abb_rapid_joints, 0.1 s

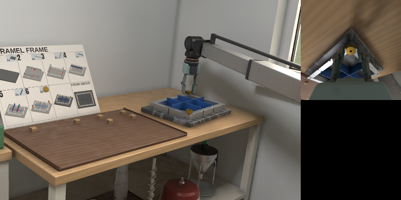R joints 15 95 292 292 0 -94 -162, 1054 -281 66, 1 -1 -100, -55 -84 0, 37. Torso joints 578. Base. Camera -150 1242 521, 67 -70 -26, -70 -70 9
MoveAbsJ [15.5,94.7,291.7,291.7,-0.5,-93.9,-162.3], vmax, fine, tool0;
g_MoveTo 36.5;
Set_torso [578.2];
Set_base [0.0,0.0,0.0];

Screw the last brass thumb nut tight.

MoveAbsJ [15.5,94.7,291.5,291.5,-0.6,-93.9,-165.0], vmax, fine, tool0;
